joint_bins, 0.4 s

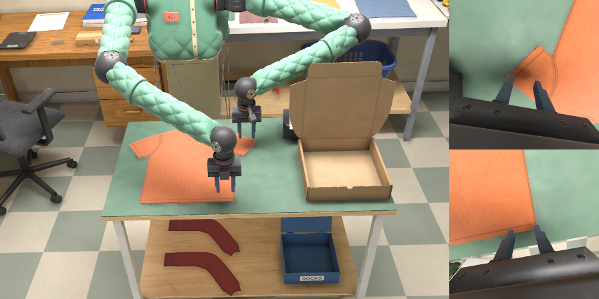R joints 86 1 -102 58 -87 77 -123, 916 179 51, 0 0 -100, 0 100 0, 40. L joints 84 60 -102 124 -103 78 -114, 612 263 51, 0 0 -100, 0 -100 0, 40. Torso joints 670. Base. Camera 2102 219 1165, -78 -2 -62, 0 100 -4

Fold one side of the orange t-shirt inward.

123 126 126 124 126 124 126 93 121 126 126 125 121 123 129 93 128 128 128 128
